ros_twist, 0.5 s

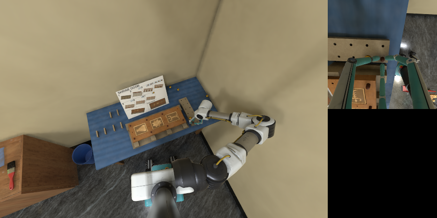R 432 -334 49, -3 12 -99, -97 23 6, 20, tips 0 -16 200, 14 8 200, -14 8 199. Base. Camera 35 -19 1233, 43 -5 -90, -13 -99 -1

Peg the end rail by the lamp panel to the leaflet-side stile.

twist: {linear: {x: 0.001, y: 0.000, z: -0.007}, angular: {x: 0.00, y: 0.00, z: 0.00}}
gripper: {position: 0.014}
thumb: {thumb_x: 0.000, thumb_y: 0.009, thumb_z: 0.000}
index: {index_x: -0.006, index_y: -0.003, index_z: 0.000}
middle: {middle_x: 0.005, middle_y: -0.002, middle_z: 0.000}
cmd_vel: {linear: {x: 0.000, y: 0.000}, angular: {z: 0.000}}
